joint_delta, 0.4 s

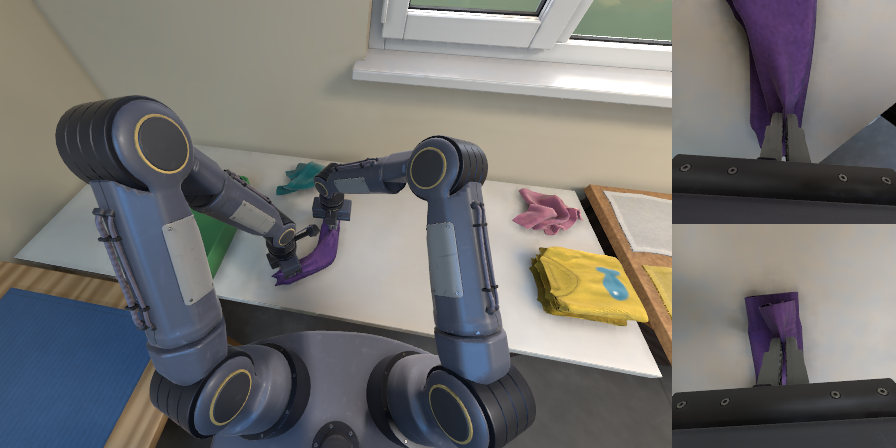R joints -21 64 9 78 -38 50 56, 519 39 36, 6 -1 -100, -6 -100 0, 4. L joints -17 38 -11 126 -34 24 -20, 353 151 37, -1 -1 -100, -87 -49 1, 3. Torso joints 524. Base. Head 3 55. Camera 45 4 727, 57 3 -82, 5 -100 0

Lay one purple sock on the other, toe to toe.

R497524497478499496500502 L515523491491491479494497 B500500500
